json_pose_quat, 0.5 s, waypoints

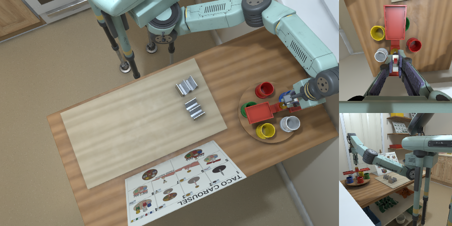R 764 155 241, 0 0 -100, -92 39 0, 11. Base. Camera 646 -304 1120, -13 11 -99, 62 78 0
{"arm": {"position": [0.764, 0.155, 0.241], "rotation": [0.000, -0.551, 0.835, -0.002], "gripper": 0.011}, "base": [0.000, 0.000, 0.000]}

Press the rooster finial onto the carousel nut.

{"arm": {"position": [0.766, 0.155, 0.234], "rotation": [0.001, -0.551, 0.834, -0.003], "gripper": 0.000}, "base": [-0.001, 0.000, 0.000]}
